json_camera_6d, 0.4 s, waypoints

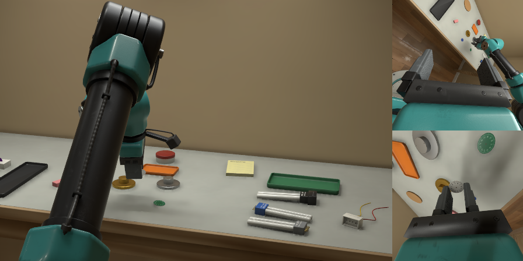R -148 94 1481, 1 82 57, 0 57 -82, 26. L -496 -75 1125, 26 34 90, 81 -58 -2, 94. Camera 581, 1 -96 -28
{"right": {"position": [-0.148, 0.094, 1.481], "rotation": [1.000, -0.011, -0.003, 0.004, 0.571, -0.821], "gripper": 0.026}, "left": {"position": [-0.496, -0.075, 1.125], "rotation": [-0.517, -0.740, 0.430, 0.815, -0.580, -0.019], "gripper": 0.094}}

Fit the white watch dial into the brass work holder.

{"right": {"position": [-0.173, 0.081, 1.527], "rotation": [0.890, 0.179, -0.419, -0.456, 0.362, -0.813], "gripper": 0.021}, "left": {"position": [-0.496, -0.075, 1.126], "rotation": [-0.517, -0.740, 0.431, 0.815, -0.580, -0.020], "gripper": 0.094}}
